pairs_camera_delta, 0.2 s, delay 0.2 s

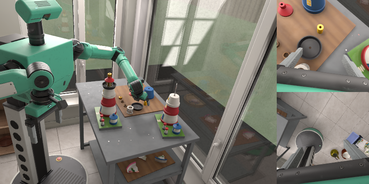R -321 131 749, -11 86 50, -36 43 -83, 110. L 25 70 1580, 19 53 83, 85 34 -41, 108. Base. Camera 945, 11 -86 -50

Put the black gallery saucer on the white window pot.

R: position x=+0 y=+0 z=+0 | L: position x=-33 y=+7 z=+51 rotation rx=-1.2 ry=-6.8 rz=-2.3 | base forward=+0 left=+0 turn_left=+0.0
